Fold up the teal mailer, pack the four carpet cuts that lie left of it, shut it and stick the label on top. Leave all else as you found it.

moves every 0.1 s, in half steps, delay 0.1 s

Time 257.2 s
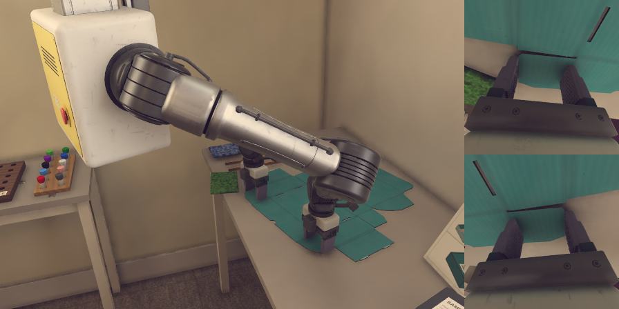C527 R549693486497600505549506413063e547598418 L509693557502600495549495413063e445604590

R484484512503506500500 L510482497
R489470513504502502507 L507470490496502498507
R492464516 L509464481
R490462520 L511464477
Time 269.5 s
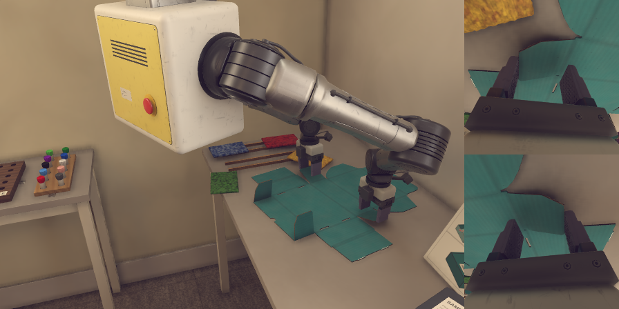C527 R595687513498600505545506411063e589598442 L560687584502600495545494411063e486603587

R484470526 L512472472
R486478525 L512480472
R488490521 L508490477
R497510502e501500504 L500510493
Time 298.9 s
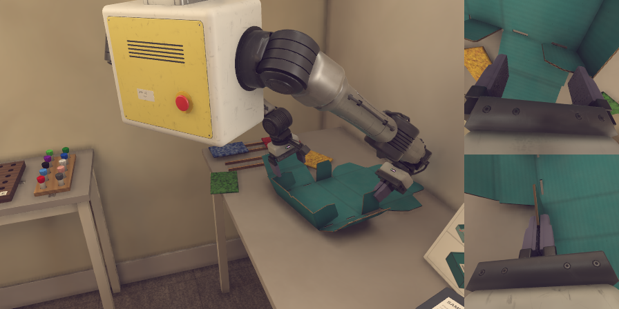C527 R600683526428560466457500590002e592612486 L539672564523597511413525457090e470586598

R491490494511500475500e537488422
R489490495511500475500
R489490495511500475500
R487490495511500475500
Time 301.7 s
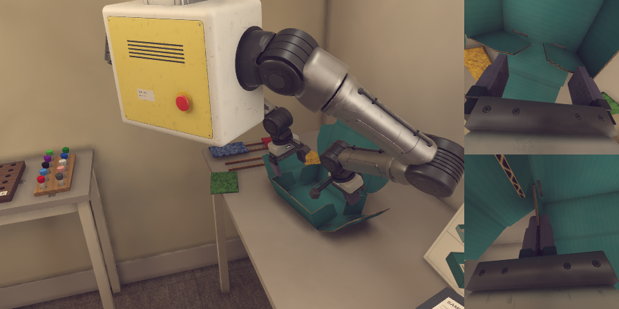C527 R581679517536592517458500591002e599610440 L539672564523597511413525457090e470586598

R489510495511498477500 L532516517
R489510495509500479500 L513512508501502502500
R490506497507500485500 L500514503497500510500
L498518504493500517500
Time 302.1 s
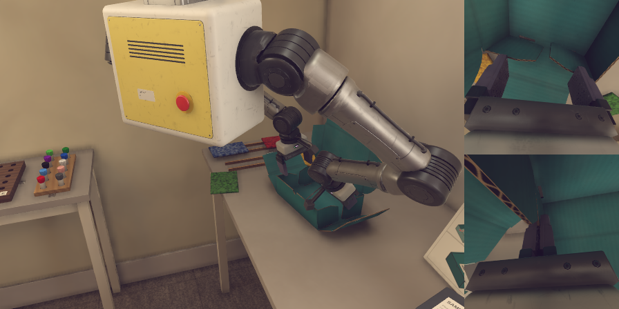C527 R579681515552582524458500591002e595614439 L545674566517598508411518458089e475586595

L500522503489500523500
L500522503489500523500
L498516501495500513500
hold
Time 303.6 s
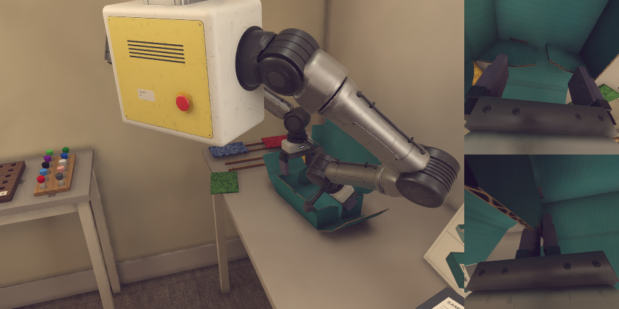C527 R579681515553581526457499590009e595615439 L545676567500600500410500457090e480588591

R496496498500500500510
R484478492
R471456484501502502505
R465446476513512511500
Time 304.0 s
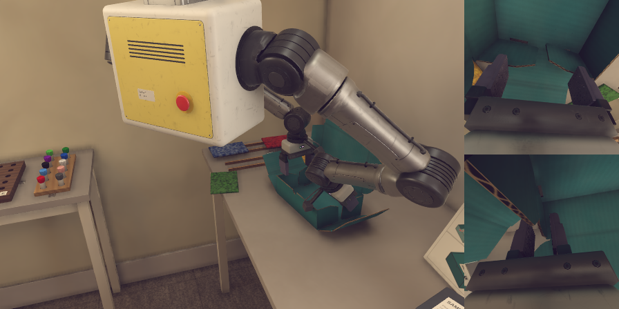C527 R577679515553581526457499590025e595615438 L545676567500600500410500457090e480588591

R472446471525526521500
R484458467538542532500
R494468467547552542500
R501478467549558551500
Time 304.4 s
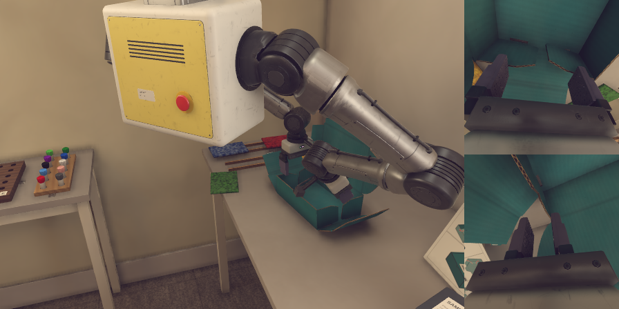C527 R572668509546583531476479595029e596611430 L545676567500600500410500457090e480588591

R506482467548560554500
R505484469546562558500
R504484468543562563500
R507484468536562565500e515422452
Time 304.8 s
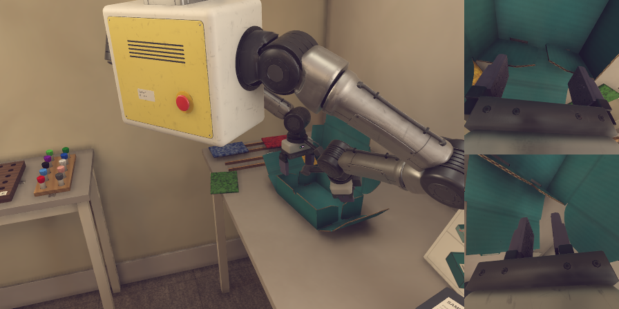C527 R573664504532585542523450583029e597599414 L545676567500600500410500457090e480588592

R510486466529564565500
R513490463520568562500
R515496462509568560500
R519502462497570558500
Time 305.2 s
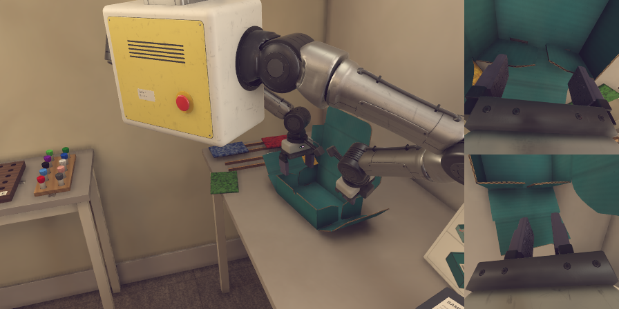C527 R575661497514584553578457546029e599584406 L545676567500600500410500457090e480588592

R524506458490574554500
R526506457483576549500
R525508455479578547500
R527508456477580543500
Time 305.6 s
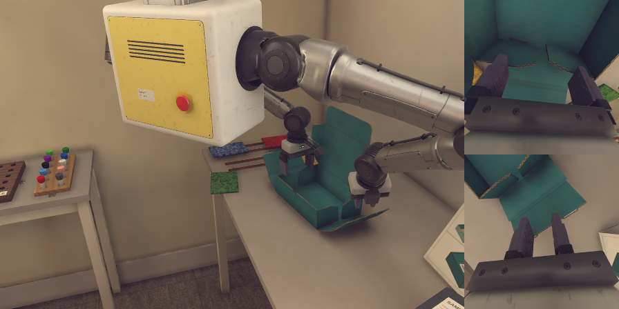C527 R580661487505590543600499491029e602574404 L545676567500600500410500457090e480588591

R527510456476580539500
R524512458476578535500
R520516463478574531500
R516528474480560524500
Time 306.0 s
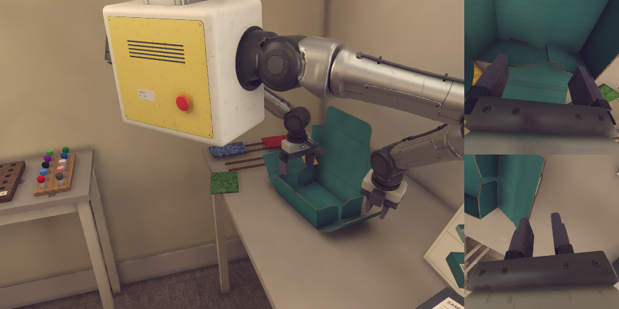C527 R585663479498596529579519442029e603567404 L545676567500600500410500457090e480588591

R508544484486546518500
R497560500493528510500
R493568510499512506500
R494548509501504502500
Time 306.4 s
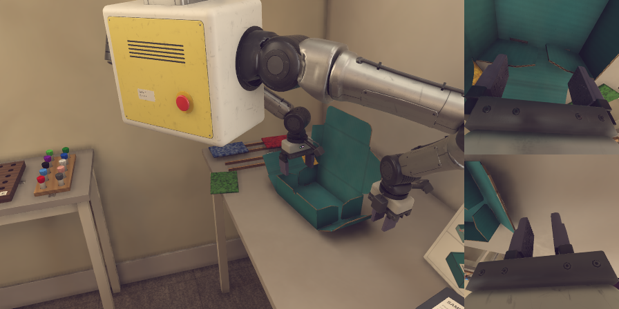C527 R588672475492598518544520412029e601575404 L545676567500600500410500457090e480588592

hold
R499500498500500500500
hold
hold
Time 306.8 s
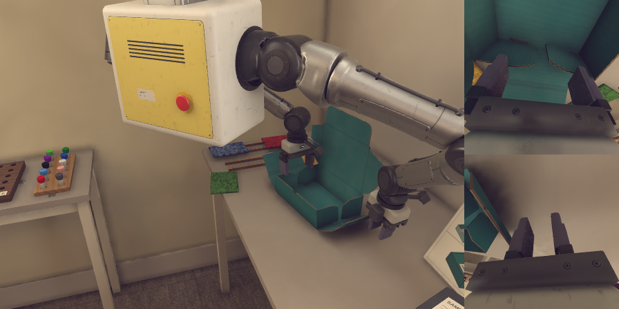C527 R588678476491598519542521412029e600581404 L545676567500600500410500457090e480588591

hold
hold
hold
R498500497
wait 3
R489490513497500500506
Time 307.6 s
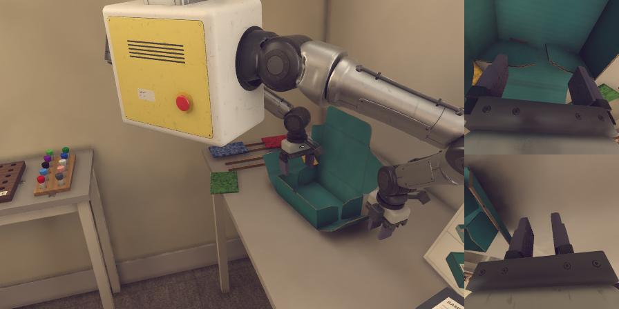C527 R587677476491598519542521412029e600581404 L545676567500600500410500457090e480588591

R481476526496502498511
R477470533496504498500
R476472532496504498514
R477474533496502498500
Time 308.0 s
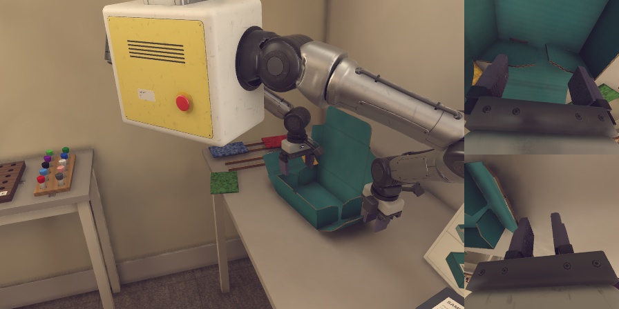C527 R585673481492598517541518411029e599583405 L545676567500600500410500457090e480588591

R480476534496500498508
R484474536496500498500
R483476534494500499500
R482480537493500497500
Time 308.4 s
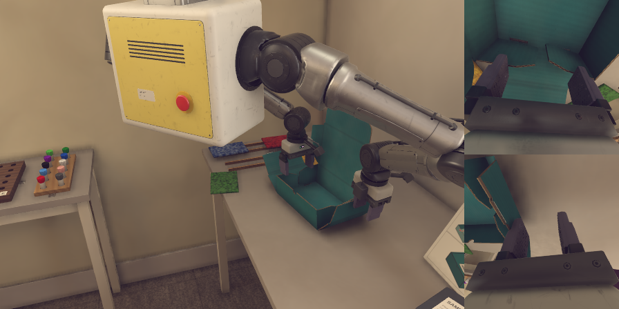C527 R581668488494599514540515410045e599589409 L545676567500600500410500457090e480588591

R481484538493500497505
R479486540492500496500
R481488538490500497504
R480492541490500497500
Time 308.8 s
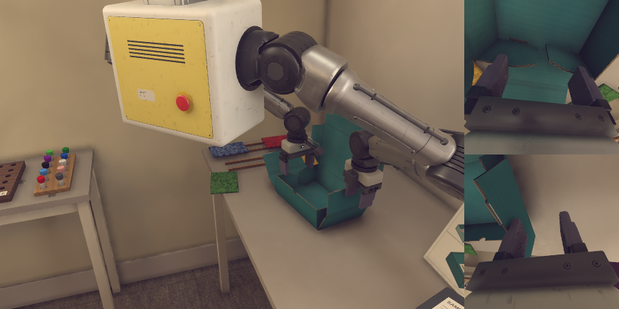C527 R578664495496599510540511409050e598598415 L545676567500600500410500457090e480588591

R479498542490500497504
R479502542492500496500
R480506541492500496508
R481520538
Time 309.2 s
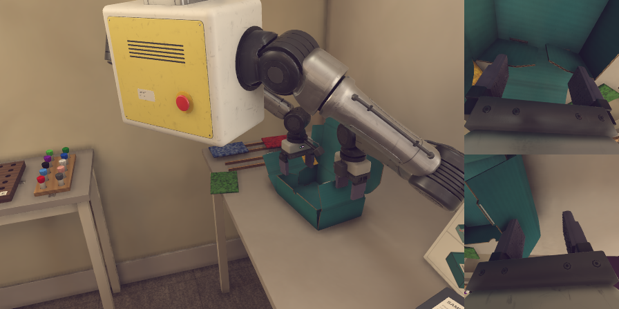C527 R573663505499600502541502409057e596609426 L545676567500600500410500457090e480588591

R482536533497500500505
R486550525
R488556518501500502493
R490562517
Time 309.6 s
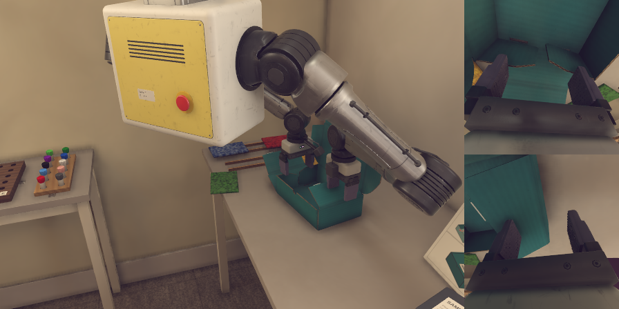C527 R570669513500600499541499409070e592617434 L545676567500600500410500457090e480588592

R489560515500500500482e482522520
R493552507
R499546496500500500486
R500544493
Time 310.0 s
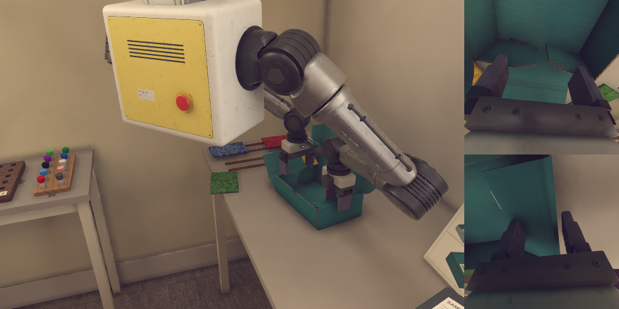C527 R568681516500600500541500409052e588622438 L545676567500600500410500457090e480588591

R498542497497500500496
R499532498492500496500
R501522494487500495492
R503510488483500493500
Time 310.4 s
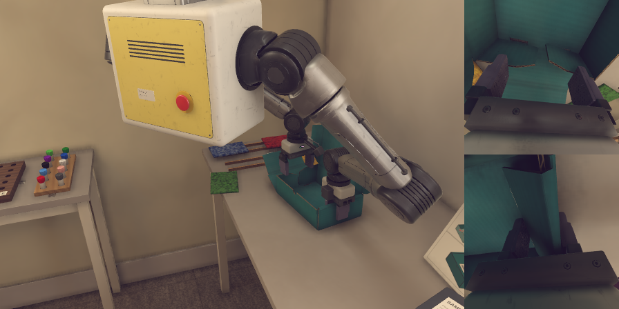C527 R569689515501600498541498409042e585624439 L545676567500600500410500457090e480588591

R505504487484500492490
R506500484485500493500
R504498485489500495490
R504496485
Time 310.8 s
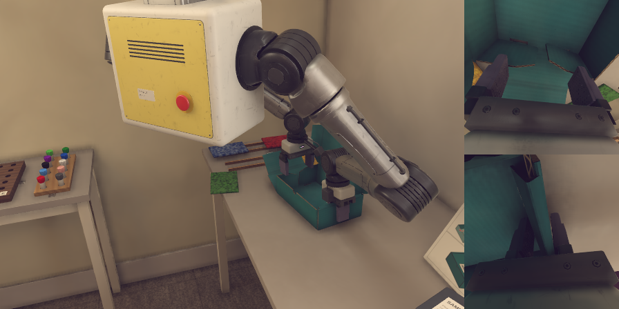C527 R570690513506599487540486410028e585625441 L545676567500600500410500457090e480588591

R503496488
R505498489
R503498493
R503498493497500500490
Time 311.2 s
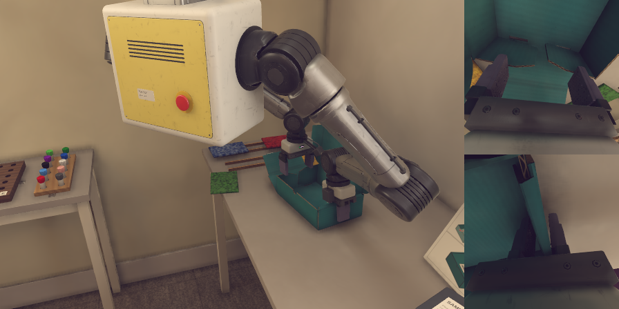C527 R570690511507599485540484410023e586624441 L545676567500600500410500457090e480588592

hold
R501500494497500500497
hold
R500502497496500498500
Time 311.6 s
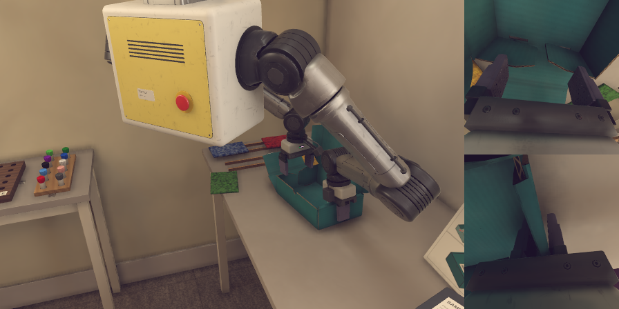C527 R570689511506599486540484410019e586624440 L545676567500600500410500457090e480588592

R500506497
R500512497
R500518497
R500524497
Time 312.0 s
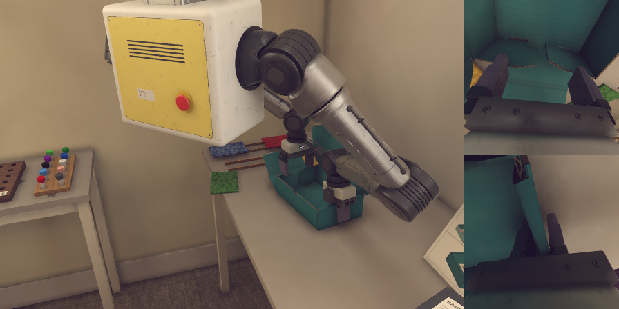C527 R571690511507599485540484410020e586624441 L545676567500600500410500457090e480588591

R499532498
R499538498
R499538498
R499534496
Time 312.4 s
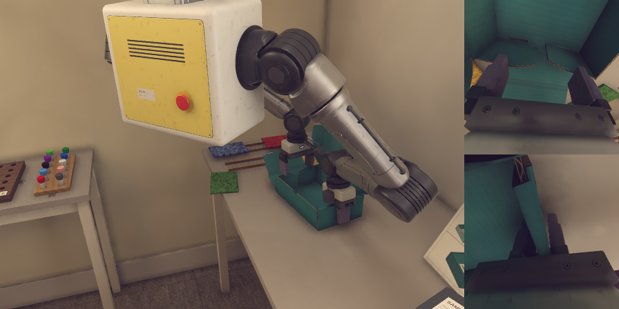C527 R571691511507599485540483410021e585625441 L545676567500600500410500457090e479588591

R499520496
R499506496
R500504497
R500504497
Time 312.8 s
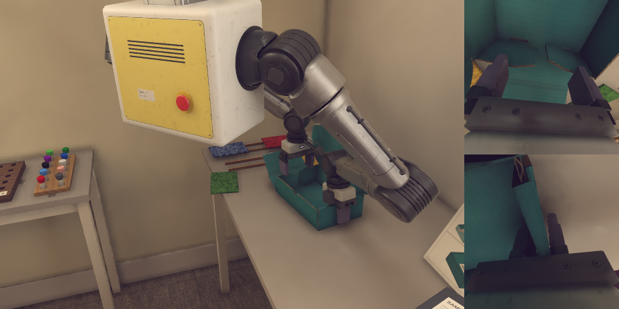C527 R571691511507599485540483410021e585625441 L545676567501600500410501457090e480588592

hold
hold
R498500501500500500510
R498496501500500500506
R497492502
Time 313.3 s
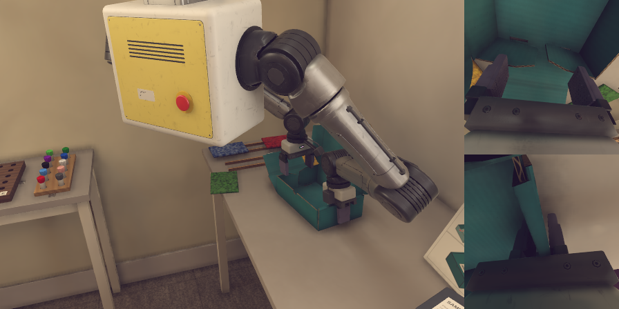C527 R571691511507598484540483410020e585625441 L545676567501600500410501457090e480588592

R498490504500500500490
R500494500500500500491
R501500494
hold
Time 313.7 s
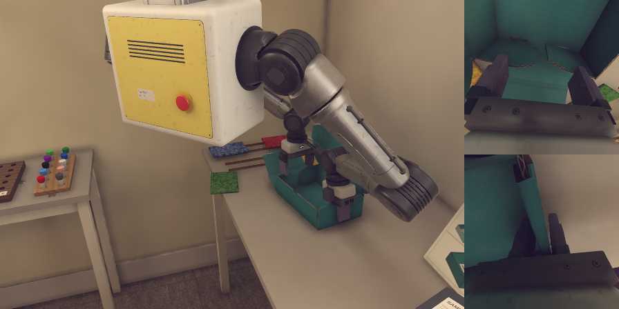C527 R571689511507598484540483410019e586624441 L545676567500600500410501457090e479588592

hold
hold
R499500498497500500495
hold
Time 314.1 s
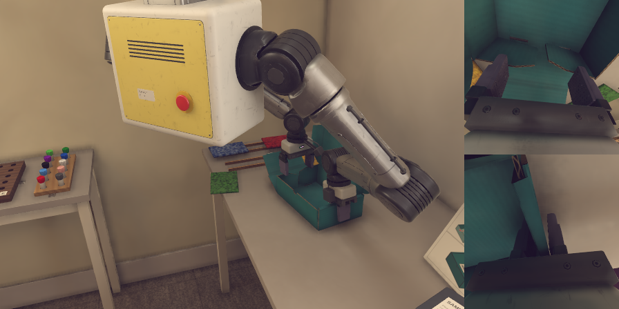C527 R571689511507599485540483410019e586624440 L545676567501600500410501457090e480588592

R499502498500500500495
hold
hold
hold
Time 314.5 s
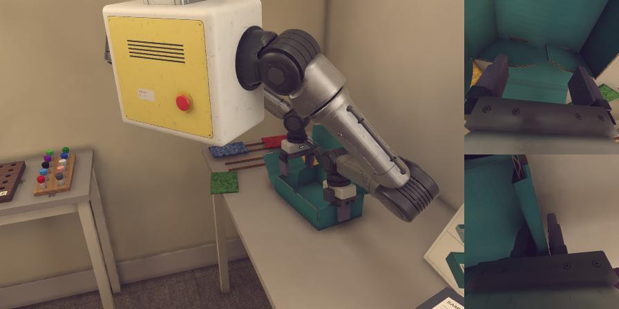C527 R571689511507599484540483410019e586624440 L545676567501600500410501457090e480588592

hold
hold
R497500500
R497500500497500500491
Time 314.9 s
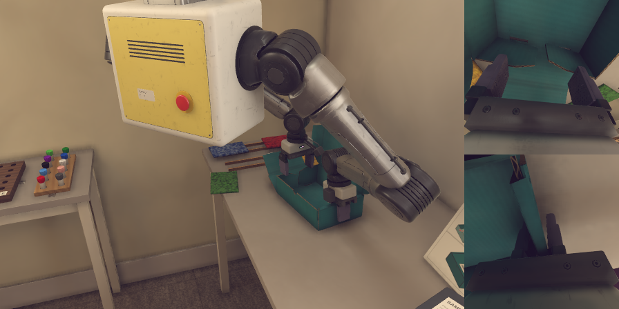C527 R571689511507599485540484410017e586624440 L545676567501600500410501457090e480588592

hold
R497506500
R497512500
R497520500496500498500
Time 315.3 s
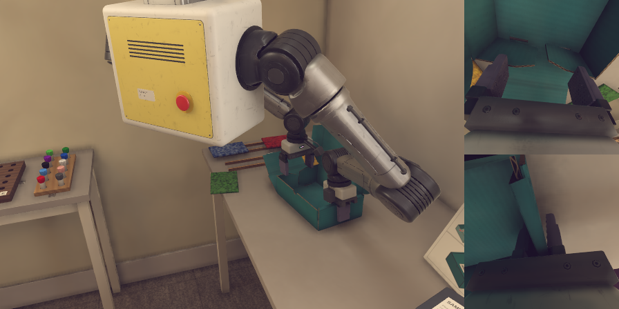C527 R571689511506599486540484410016e586624440 L545676567501600500410501457090e479588592

R499530498
R499538498
R496542498
R496540498e494510516
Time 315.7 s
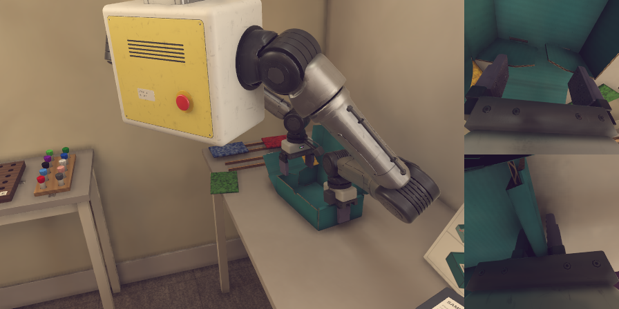C527 R571691511506599487540486410016e585625440 L545676566500600500410501457090e479588592

R496534498
R496516498
R496502498
R496500498
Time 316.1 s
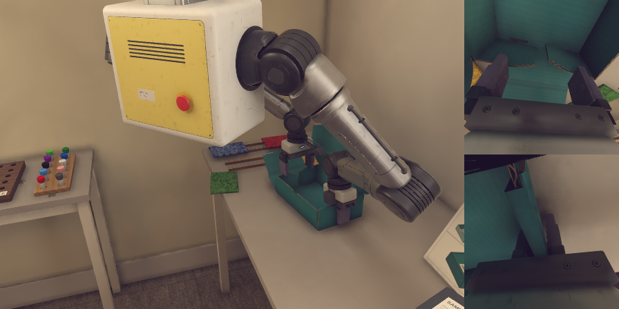C527 R571692511506599487540486410015e586624440 L545676566501600500410501457090e479588592

hold
hold
hold
R499502498493500497510 L493478515498488501495
R499502498493500497506 L489448530497474500486e479464530
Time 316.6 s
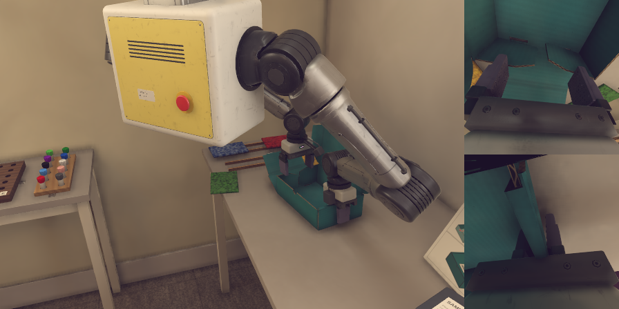C527 R571691511506599486540485410015e586624440 L545676567501600500410501457090e479588592

L485440545496458498500e468460538
R500504497 L482454550494444499476e458472535
L475468555490434500500e452486532
L475474557490430500474
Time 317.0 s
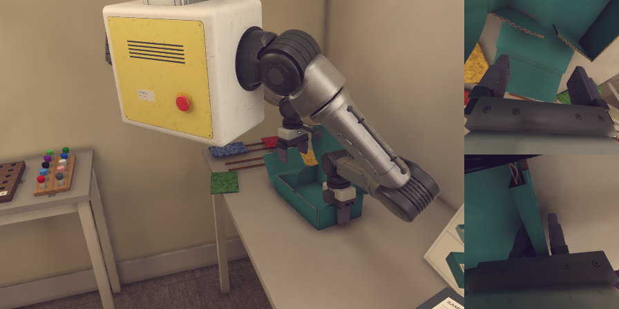C527 R571691511507599485540484410021e586624441 L542666575501600497426499433082e473581598

L471482560491426501500
L471488560490426503481
R499504498500500500500 L471496563490428503500
L471502563489428505489e463504514
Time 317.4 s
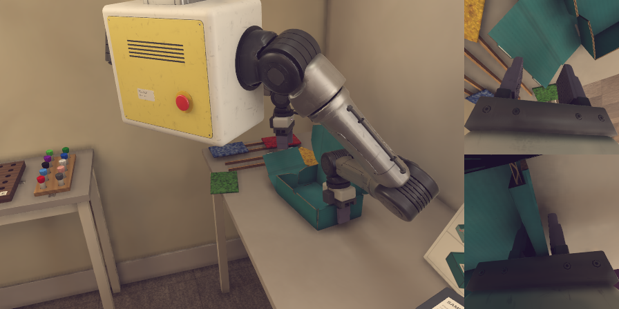C527 R571691511507598484540483410022e586624441 L537661587504600491470493405047e462580604

L473508559489430505500e468502510
L476514552489436505494
L482528537491448504500
L489542523492462503500
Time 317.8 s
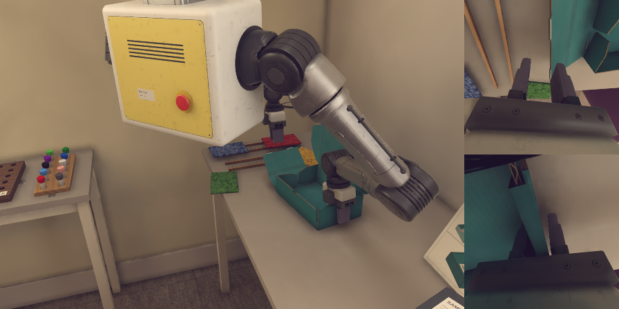C527 R571691511507599484540483410021e586624441 L531663600506599486521485403030e454581606

L498558504493478500500
L503566490494490499500
L503548490497496500500
hold
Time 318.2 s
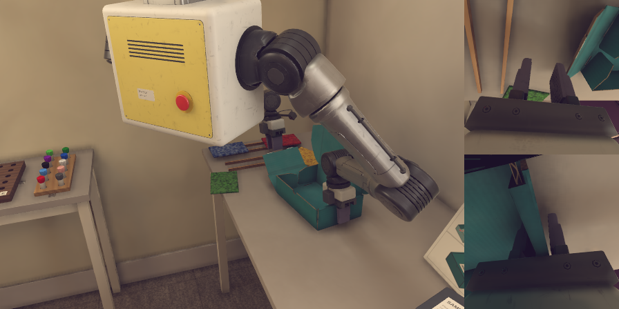C527 R571691511507599484540483410021e586624441 L530672602508598482539480410030e455590603

L501500502
hold
L501498494500500500510
L511482475503502500500
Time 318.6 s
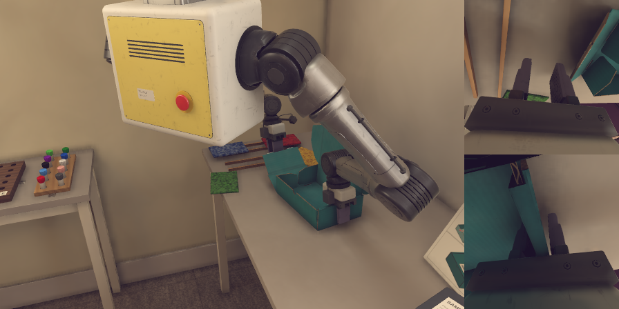C527 R571691511507599484540483410021e586624441 L530676601508598481540480411030e455591602

L523466454507502503512e523472505
L527464451507500503500
L520470459505500504503
L515474462
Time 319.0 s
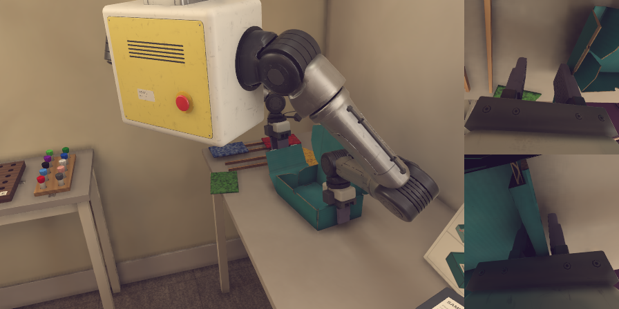C527 R570691511507599484540483410021e586625441 L534671595507599484540483410042e458587603

L515476462504500502500
L515480462507500503500
L517484461508500504505
L518486460508500504500
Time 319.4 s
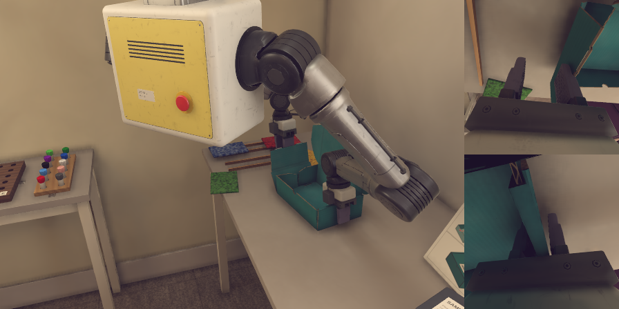C527 R570691511507599484540483410021e586625441 L538665586506599489540487409045e462584603

L518486460508500504504
L519492457508500504500e537488486
L519498457508500504504
L517502456508500504500
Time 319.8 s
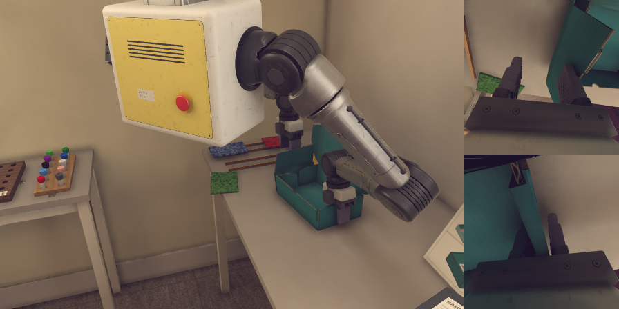C527 R570691511507599484540483410021e586625441 L541663578502600495540494409054e469582600

L517504456508500504508
L517520458
L514536465503500500505
L510550473
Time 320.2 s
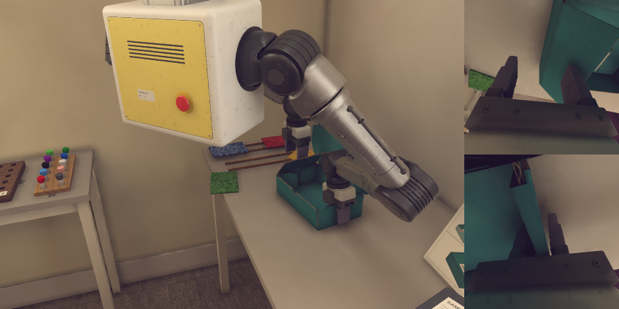C527 R570691511507599484540483410021e586625441 L545664570500600500541500409065e477583596

L508556477499502498493
L508560480e516536471
L507560483500500500482
L503554490
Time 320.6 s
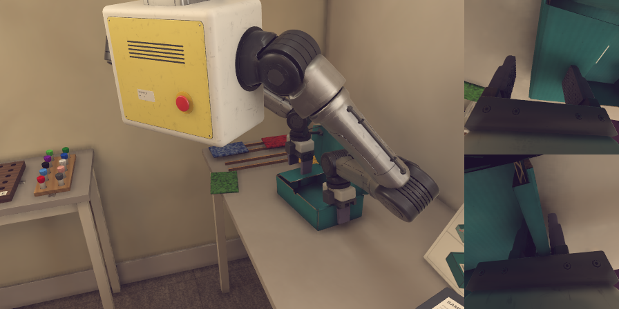C527 R570691511507599484540483410021e586625441 L547675564500600500540500408069e480590590

L497546502500500500486
L496542505
L498542501501500502496
L497532500508500504500
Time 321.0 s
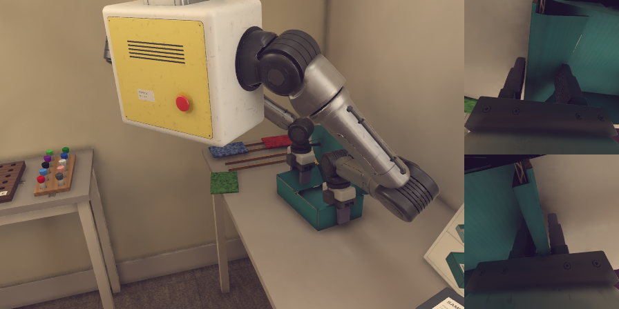C527 R570691511507599484540483410021e586625441 L548686563500600500540500408046e482597585

L496522505515500507492
L495512511517500507500
L494506512517500507490
L492500516515500507500
